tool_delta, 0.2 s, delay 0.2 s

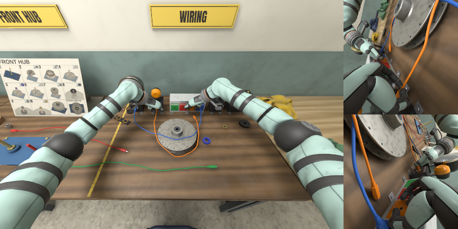R 114 435 487, -1 93 38, -100 1 -5, 11, tips 15 23 91, 14 56 91, 5 36 62. L -83 437 471, 1 93 37, -100 0 4, 0, tips 16 -32 90, 16 -44 92, 6 -37 53. Base. Head 0 31. Camera 466, 0 70 71, 100 0 0

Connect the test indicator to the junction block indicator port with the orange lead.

R503501499500500500499t500500499i500499500m500501501 L498501500500500500500t502483490i504517488m500500500 B500500500 E499500
